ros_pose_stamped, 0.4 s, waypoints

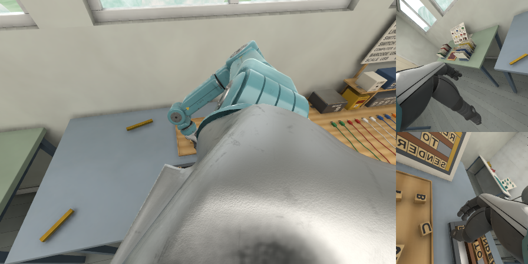R 160 -438 80, 1 1 -100, -98 21 0, 36, tips 15 21 124, 24 72 125, 6 73 125. L 407 309 380, 0 0 -100, -100 0 0, 96, tips 15 12 123, 21 -106 124, 4 -106 125. Base. Head -70 51. Camera 48 -72 685, 22 -60 -77, -94 -34 0
right_pose: {position: {x: 0.1599, y: -0.4380, z: 0.0797}, orientation: {x: -0.630, y: 0.777, z: 0.001, w: 0.005}}
right_gripper: {position: 0.0359}
right_thumb: {thumb_x: 0.0153, thumb_y: 0.0212, thumb_z: 0.1243}
right_index: {index_x: 0.0236, index_y: 0.0718, index_z: 0.1253}
right_middle: {middle_x: 0.0064, middle_y: 0.0725, middle_z: 0.1251}
left_pose: {position: {x: 0.4067, y: 0.3095, z: 0.3796}, orientation: {x: -0.707, y: 0.707, z: 0.000, w: 0.000}}
left_gripper: {position: 0.0960}
left_thumb: {thumb_x: 0.0152, thumb_y: 0.0120, thumb_z: 0.1231}
left_index: {index_x: 0.0212, index_y: -0.1057, index_z: 0.1242}
left_middle: {middle_x: 0.0041, middle_y: -0.1062, middle_z: 0.1253}
base: {forward: 0.0000, left: 0.0000, turn_left: 0.000}
head: {pan: -1.219, tilt: 0.883}

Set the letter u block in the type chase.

right_pose: {position: {x: 0.1725, y: -0.4781, z: 0.0757}, orientation: {x: -0.876, y: 0.482, z: 0.001, w: 0.002}}
right_gripper: {position: 0.0356}
right_thumb: {thumb_x: 0.0145, thumb_y: 0.0211, thumb_z: 0.1243}
right_index: {index_x: 0.0236, index_y: 0.0715, index_z: 0.1253}
right_middle: {middle_x: 0.0064, middle_y: 0.0726, middle_z: 0.1251}
left_pose: {position: {x: 0.4068, y: 0.3101, z: 0.3801}, orientation: {x: -0.707, y: 0.707, z: 0.000, w: 0.000}}
base: {forward: -0.0005, left: 0.0001, turn_left: 0.000}
